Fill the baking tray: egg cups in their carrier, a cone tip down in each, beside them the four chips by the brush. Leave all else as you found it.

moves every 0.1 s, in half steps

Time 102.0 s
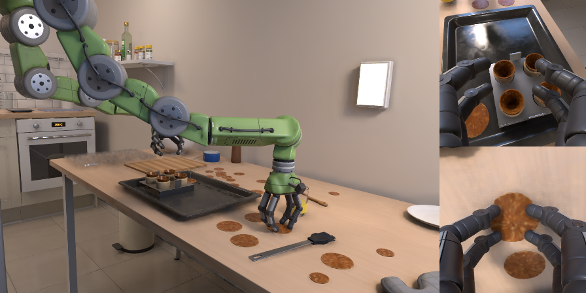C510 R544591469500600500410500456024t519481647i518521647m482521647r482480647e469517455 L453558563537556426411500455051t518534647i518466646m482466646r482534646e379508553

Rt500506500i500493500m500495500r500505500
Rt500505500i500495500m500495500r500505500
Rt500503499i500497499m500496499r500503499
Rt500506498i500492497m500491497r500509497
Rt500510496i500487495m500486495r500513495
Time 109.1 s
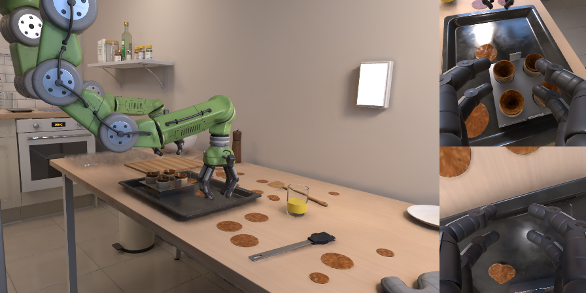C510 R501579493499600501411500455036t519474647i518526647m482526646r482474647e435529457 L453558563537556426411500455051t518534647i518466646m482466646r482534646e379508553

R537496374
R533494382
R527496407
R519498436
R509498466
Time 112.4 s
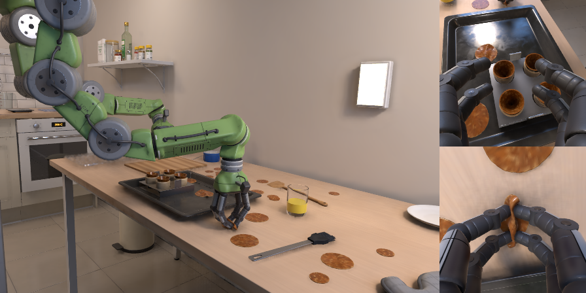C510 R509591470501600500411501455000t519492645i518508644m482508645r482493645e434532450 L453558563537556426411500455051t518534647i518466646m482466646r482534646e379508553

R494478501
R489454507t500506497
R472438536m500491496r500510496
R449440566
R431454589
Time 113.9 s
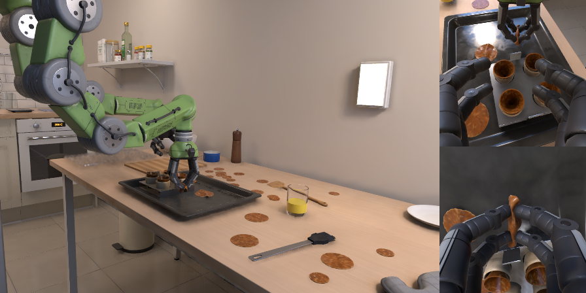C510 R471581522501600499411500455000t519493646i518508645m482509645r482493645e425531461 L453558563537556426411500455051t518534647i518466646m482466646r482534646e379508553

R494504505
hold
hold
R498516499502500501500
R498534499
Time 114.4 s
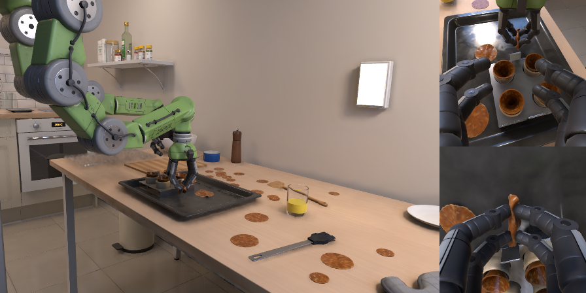C510 R470582523500600500411500455000t519493646i518508645m482509645r482493646e425532461 L453558563537556426411500455051t518534647i518466646m482466646r482534646e379508553

R500538497
R500528497
R500516497t500500499i500497499m500496498r500503498
R498508499t500488501i500510501m500510501r500489501
Rt500480501i500519502m500519501r500479501
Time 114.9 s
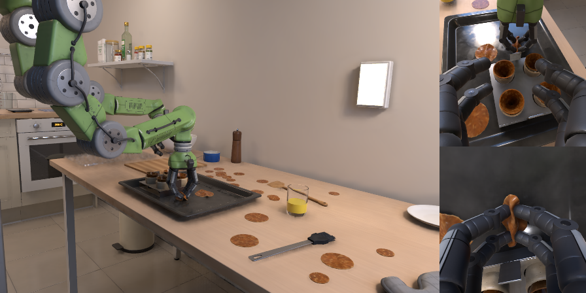C510 R470589523500600500411500455002t519490646i518509645m482509645r482492645e425534461 L453558563537556426411500455051t518534647i518466646m482466646r482534646e379508553

R498502499t500480501i500521502m500521501r500478501
Rt500488500i500514501m500514501r500485501
hold
Rr500498500
hold
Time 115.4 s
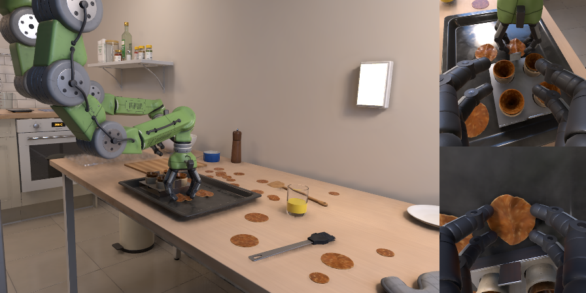C510 R470589523500600500411500455042t519471646i518529647m482529647r482471647e425534461 L453558563537556426411500455051t518534647i518466646m482466646r482534646e379508553

R500494497
R501470496
R507448488t500503500i500497500m500497500r500503500
R528452454i500495499m500495499r500504499
R552470414t500506499i500490498m500490498r500510498
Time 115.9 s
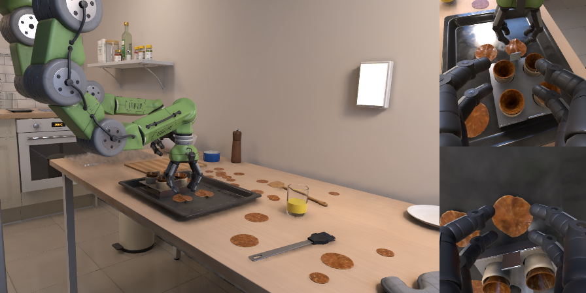C510 R472582520500600501411501455038t519473646i518527647m482527647r482473646e425532459 L453558563537556426411500455051t518534647i518466646m482466646r482534646e379508553

R567486390t500501500i500498500m500498500r500501500
R572494384i500502501m500501501
R572498381i500504501m500504501
R572498381
R573496382
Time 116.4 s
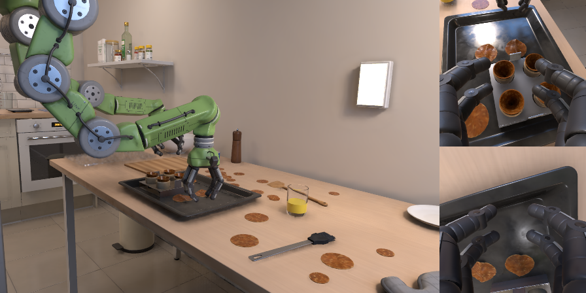C510 R491580491499600501411500455035t519474646i518526647m482526647r482474646e425531452 L453558563537556426411500455051t518534647i518466646m482466646r482534646e379508553

R573496382
R572496381
R572496381
R571496385
R566496395
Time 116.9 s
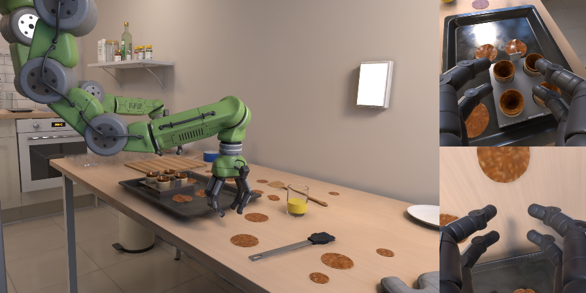C510 R509579461499600501411500455036t519474646i518526647m482526647r482474646e435529448 L453558563537556426411500455051t518534647i518466646m482466646r482534646e379508553

R550496415
R534496440
R516498469
R506498489
hold
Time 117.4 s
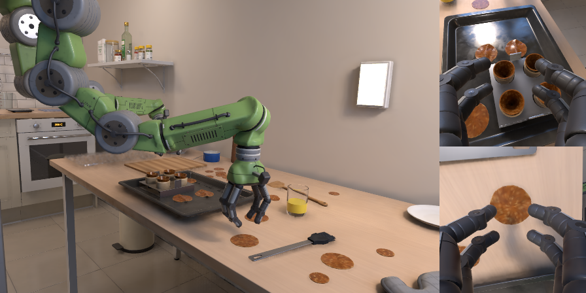C510 R518579448499600500411500455036t519474646i518526647m482526647r482474646e441527445 L454558563537556426411500455051t518534647i518466646m482466646r482534646e379508553

hold
hold
hold
R497498500
R496498502
hold
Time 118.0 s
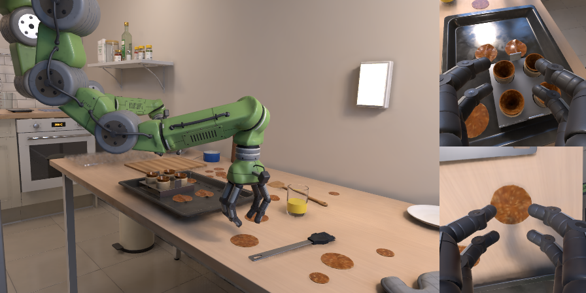C510 R518578448500600500411500455036t519474646i518526647m482526647r482474646e441527446 L454558563537556426411500455051t518534647i518466646m482466646r482534646e379508553

hold
hold
R500522500e500498500
R503544500501500498500
R503552500
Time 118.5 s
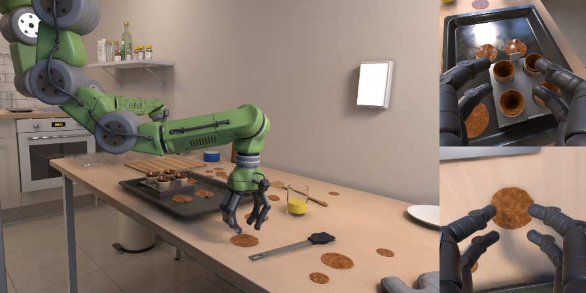C510 R518584448500600500411500455036t519474646i518526647m482526647r482474646e441527446 L453558563537556426411500455051t518534647i518466646m482466646r482534646e379508553

R503544500
R498534499
R497524500
R497512500
hold
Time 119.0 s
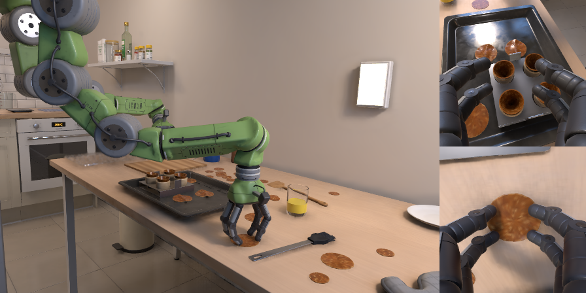C510 R519591448500600500411501455036t519474646i518526646m482526646r482474646e441529446 L453558563537556426411500455051t518534647i518466646m482466646r482534646e379508553

hold
Rt500502500i500498500m500498500r500502500
Rt500508500i500492500m500492500r500508500
Rt500512500i500489500m500489500r500511500
Rt500512500i500489500m500489500r500512500
Rt500505500i500489500m500490500r500507500
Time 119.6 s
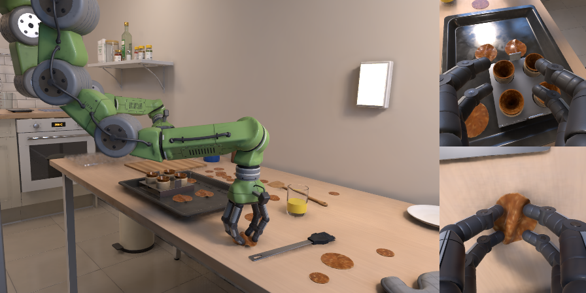C510 R519591448500600500411500455018t519485647i518519646m482518646r482483647e441529446 L453558563537556426411500455051t518534647i518466646m482466646r482534646e379508553

Rt500504500i500496500m500495500r500505500
Ri500496500m500495500r500504500
Rt500502499i500498499m500498499r500503499
Rt500506498i500492497m500492497r500508497
Rt500509496i500487495m500488495r500512495
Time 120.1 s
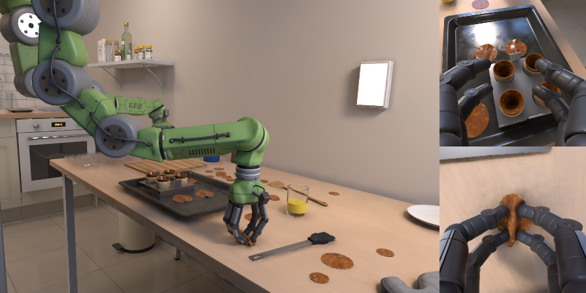C510 R519591448501600500411501455008t519489646i518512645m482512646r482489646e441529446 L453558563537556426411500455051t518534647i518466646m482466646r482534646e379508553

Rt500509497m500488496r500512496
hold
Ri500492497r500509496
Rm500491496
Ri500493498m500492497r500508497
R496498499
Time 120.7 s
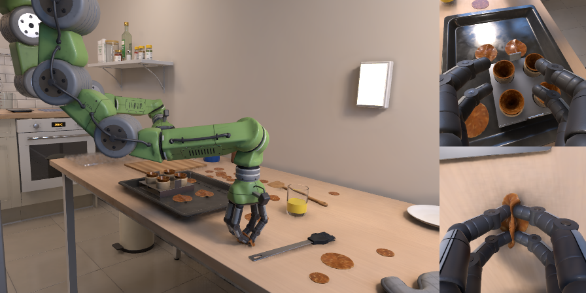C510 R519591448501600501411501455000t519492645i518508644m482508645r482492645e441529446 L453558563537556426411500455051t518534647i518466646m482466646r482534646e379508553

R495474504t500506498i500492497m500491496r500509496
R493448515i500491497r500510496
R487436556t500507497m500490496
R475444597i500491496
R469458625i500491496r500511496
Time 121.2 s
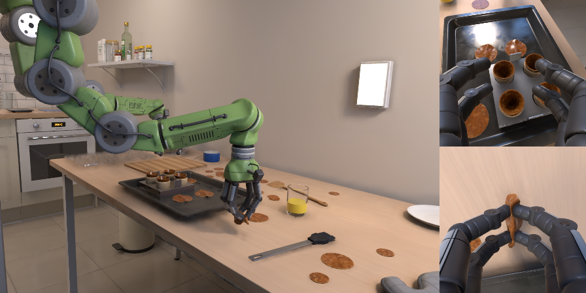C510 R515579462501600500411501455000t519492646i518508645m482508645r482492645e439527448 L453558563537556426411500455051t518534647i518466646m482466646r482534646e379508553

R467472634
R469484638
R469492638t500508497
R468498637
R468500637m500489495
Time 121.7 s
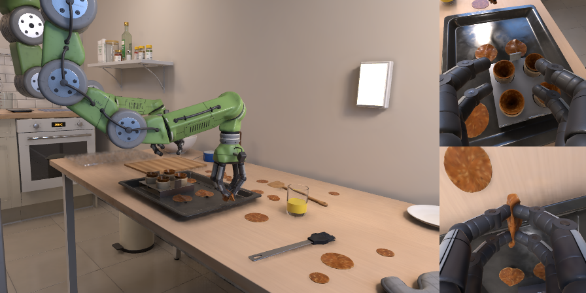C510 R507576497501600500411500455000t519492646i518508645m482508645r482493646e440526458 L454558563537556426411500455051t518534647i518466646m482466646r482534646e379508553

R467506634i500490496r500511495
R470514624
R477520596
R484522563
R492514529
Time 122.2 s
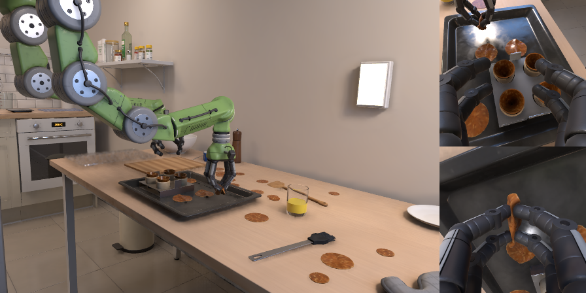C510 R501581522500600500411500455000t519493646i518508645m482508645r482493646e443525471 L453558563537556426411500455051t518534647i518466646m482466646r482534646e379508553

R495506509
hold
hold
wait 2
R501498498
hold
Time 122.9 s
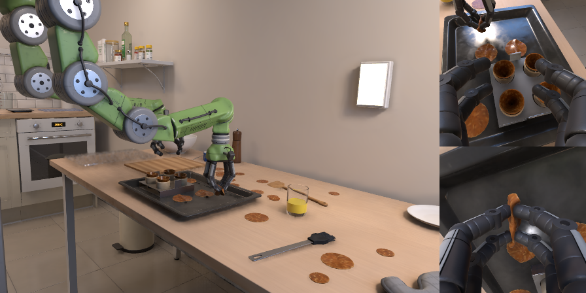C510 R501581523501600501411501455000t519493646i518508645m482508645r482493646e443525471 L453558563537556426411500455051t518534647i518466646m482466646r482534646e379508553

R500498497
hold
hold
hold
R498516499499502502500
R498534499
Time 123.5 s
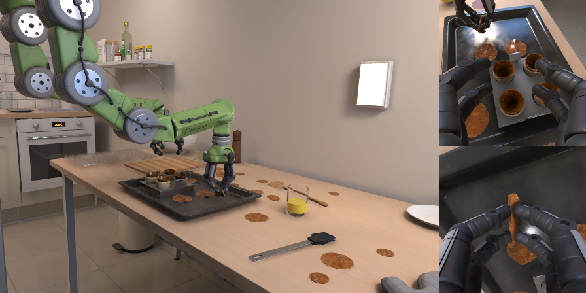C510 R502584522500600500410500456000t519493646i518508645m482508645r482493646e444525471 L453558563537556426411500455051t518534647i518466646m482466646r482534646e379508553

R498536499
R498528499
R500516497t500501499i500497498m500496498r500503498
R497510498t500488501i500511501m500510501r500489501
Rt500480501i500520502m500520501r500480501
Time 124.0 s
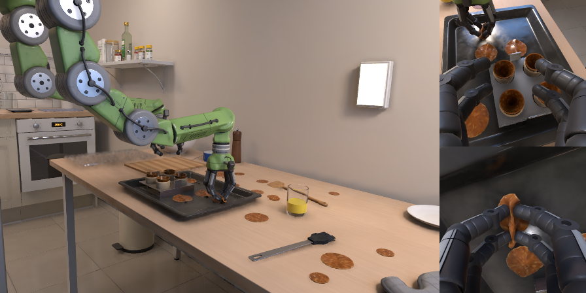C510 R501589522500600500410500456008t519487646i518511645m482511645r482489646e444527471 L453558563537556426411500455051t518534647i518466646m482466646r482534646e379508553

Rt500480501i500521502m500521501r500478501
Ri500514501r500485501
Rm500506500r500493500
Rr500498500
R500494497
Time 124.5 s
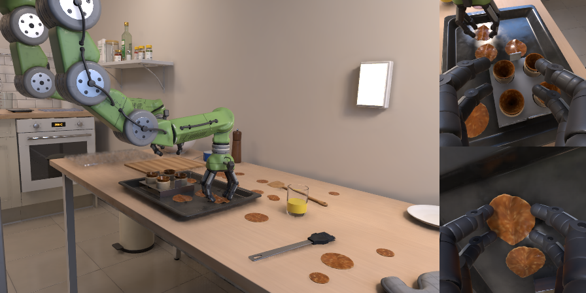C510 R501589522500600500410500456042t519471647i518529647m482529646r482471647e443527471 L453558563537556426411500455051t518534647i518466646m482466646r482534646e379508553

R501472496
R506450489t500503500i500497500m500498500r500503500
R532450459t500504499i500495499m500496499r500504499
R559466424t500507498i500490498m500491498r500510498
R576482402t500501500i500499500m500500501r500501500
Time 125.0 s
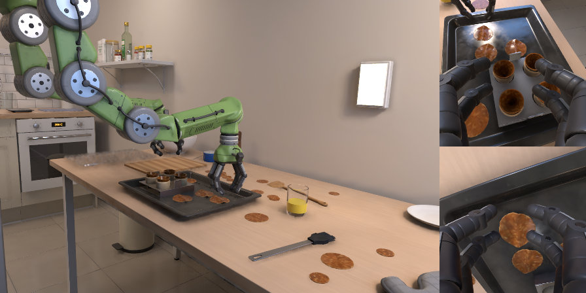C510 R510580512500600500410500456031t519476646i518523646m482524645r482477646e446525468 L453558563537556426411500455051t518534647i518466646m482466646r482534646e379508553

R580488397m500501501
R577492398
R572492404
R555494426
R536494450
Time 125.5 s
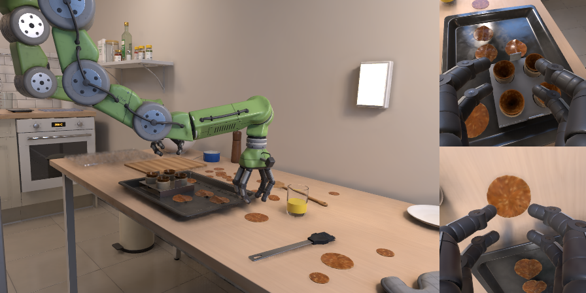C510 R528579489499600501410499456036t519474647i518526647m482526646r482474646e456521461 L454558563537556426411500455051t518534647i518466646m482466646r482534646e379508553

R518498473
hold
R498498499498500499500
hold
R497502500
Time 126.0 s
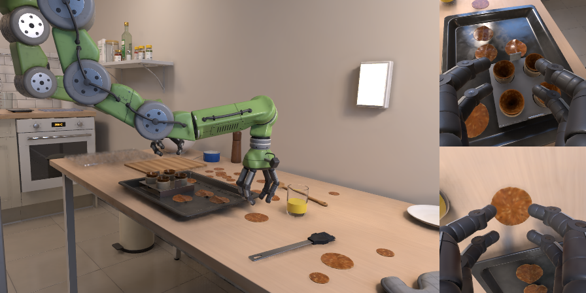C510 R530578487500600500410500456036t519474647i518526647m482526646r482474646e457521460 L453558563537556426411500455051t518534647i518466646m482466646r482534646e379508553

R497522500
R498542503
R499548502501498498500
R499542502
R498534499
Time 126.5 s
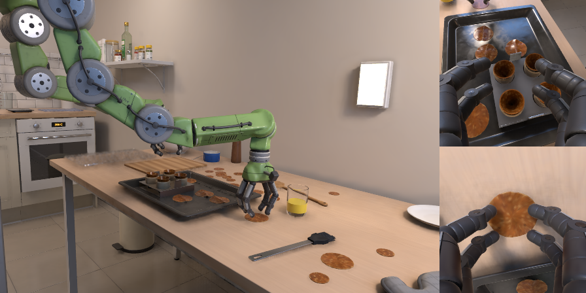C510 R530589487500600500411500455036t519474647i518526647m482526646r482474646e457523461 L454558563537556426411500455051t518534647i518466646m482466646r482534646e379508553

R497524500
R498510499
hold
hold
Rt500503500i500498500m500498500r500502500
Rt500509500i500492500m500492500r500508500
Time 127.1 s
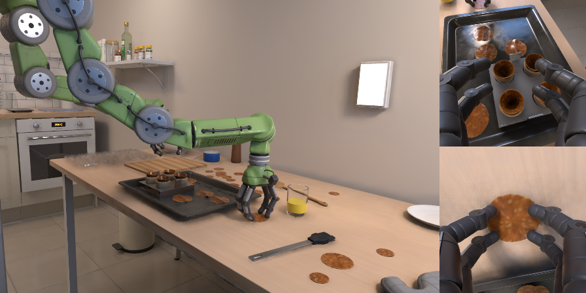C510 R530591487500600500411500455034t519475647i518526646m482526646r482475646e457523461 L453558563537556426411500455051t518534647i518466646m482466646r482534646e379508553

Rt500512500i500488500m500488500r500512500
Rt500512500m500488500r500512500
Rt500506500i500490500m500490500r500507500
Rt500504500i500495500m500495500r500505500
Rt500501500i500498500m500499500r500501500
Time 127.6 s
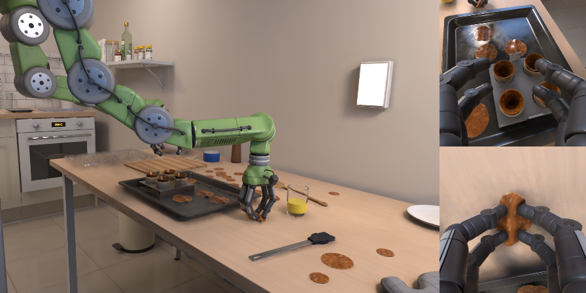C510 R530590488501600500411501455010t519487647i518514647m482513647r482486647e457523461 L453558563537556426411500455051t518534647i518466646m482466646r482534646e379508553

Rt500505498i500495498m500495498r500506498
Rt500509497i500490496m500490496r500511496
R496504499t500511496i500487495m500487495r500514495
hold
Ri500492497r500508497
Rt500504499i500494498m500493498r500506498
Rt500503499i500496499m500495499r500504499
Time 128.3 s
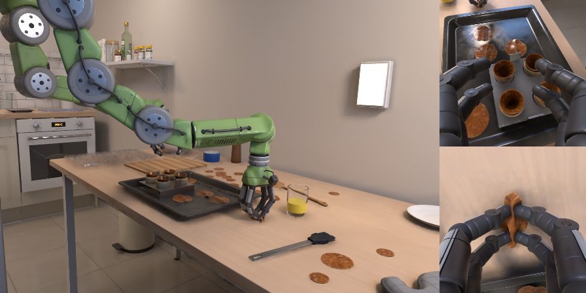C510 R530591488501600500411501455000t519493645i518509645m482508645r482492645e457524461 L453558563537556426411500455051t518534647i518466646m482466646r482534646e379508553

Rt500502499i500497499m500497499r500503499
R497498498t500503499m500496499
R496478499t500506497i500491496m500491496r500509496
R490456503t500507497i500490496m500490496r500510496
R463438515t500507497
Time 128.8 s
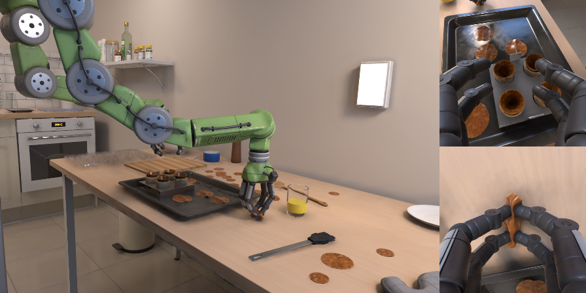C510 R529587488501600500411501455000t519493645i518509645m482508645r482492645e456523460 L454558563537556426411500455051t518534647i518466646m482466646r482534646e379508553

R431436527
R405450541r500510495
R392468548499500502500m500490495
R385486550i500490496
R385498550
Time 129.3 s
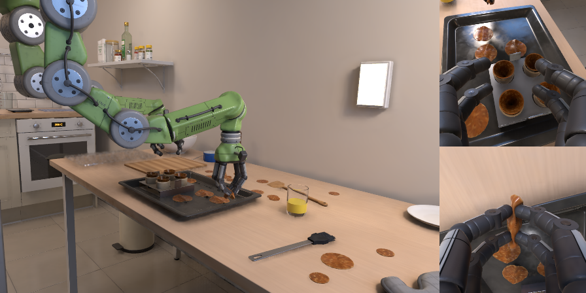C510 R506576498502600500411501455000t519493645i518509645m482508645r482492645e439527460 L453558563537556426411500455051t518534647i518466646m482466646r482534646e379508553

R392510545
R403518541
R426522531
R451522520
R475514509
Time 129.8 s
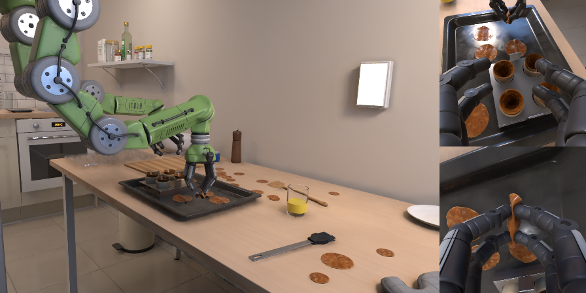C510 R485580507501600500411501455000t519493646i518509645m482508645r482492645e427531457 L453558563537556426411500455051t518534647i518466646m482466646r482534646e379508553

hold
hold
hold
R501516498
R502534497500500503500
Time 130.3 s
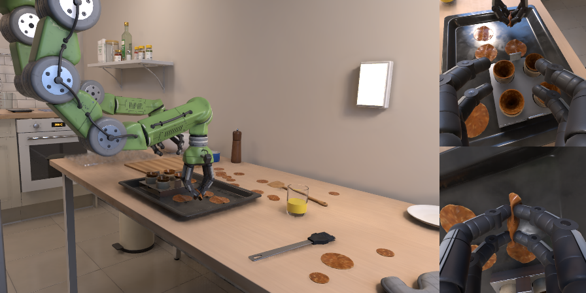C510 R484582507500600500411500455000t519493646i518509645m482508645r482492645e427531456 L453558563537556426411500455051t518534647i518466646m482466646r482534646e379508553

R502538497
R501528498r500510496
R498516499501500498500t500500499i500497498m500498498r500503498
R497510498t500488501i500510501m500511501r500490501
Rt500479501i500519501m500520501r500480501
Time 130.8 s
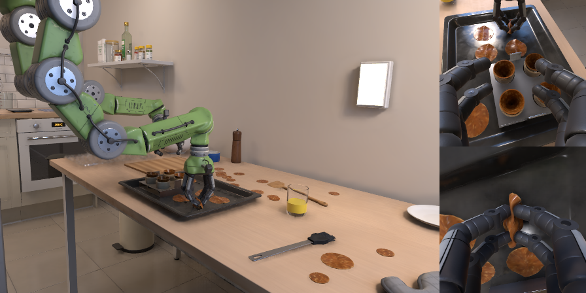C510 R485589507499600500411499455002t519491645i518509645m482509645r482491645e427533456 L453558563537556426411500455051t518534647i518466646m482466646r482534646e379508553

Rt500480501i500521502m500521502r500479502
Ri500514501m500514501
Rt500496500
Rr500498500
hold
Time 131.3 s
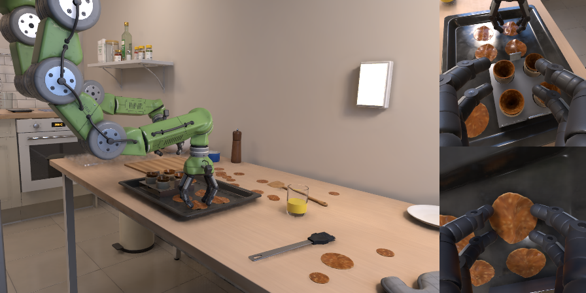C510 R484589507500600500411500455042t519471647i518529646m482529646r482471647e427533456 L453558563537556426411500455051t518534647i518466646m482466646r482534646e379508553

R498494499
R498468499
R505440494t500497500i500503500m500503500r500497500
R530422468t500496500i500504500m500504500r500496500
R556418437
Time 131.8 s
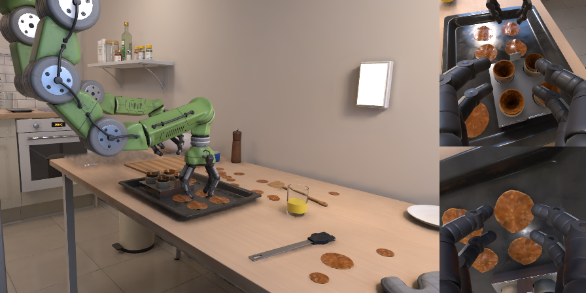C510 R487579505500600500411500455046t519469647i518531646m482531646r482469647e428530456 L453558563537556426411500455051t518534647i518466646m482466646r482534646e379508553

R576424415
R583434405
R585440404
R581442408
R563454428
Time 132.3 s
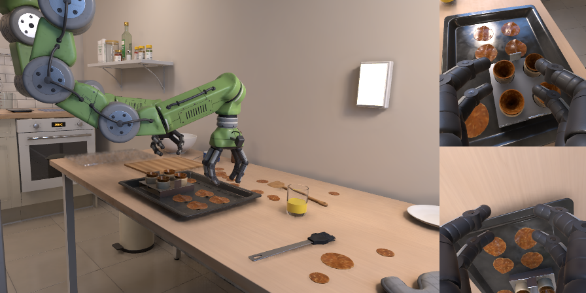C510 R507562482499600501411500455049t519467647i518533646m482533646r482467647e439521455 L453558563537556426411500455051t518534647i518466646m482466646r482534646e379508553

R542468449
R521482473
hold
hold
hold
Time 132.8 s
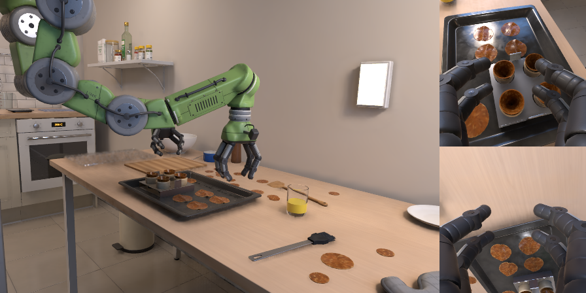C510 R513558476499600500411499455049t519467647i518533646m482533646r482467647e443518454 L453558563537556426411500455051t518534647i518466646m482466646r482534646e379508553

hold
hold
hold
R497498500
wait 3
L490492520506500502500
L480486545511500506500
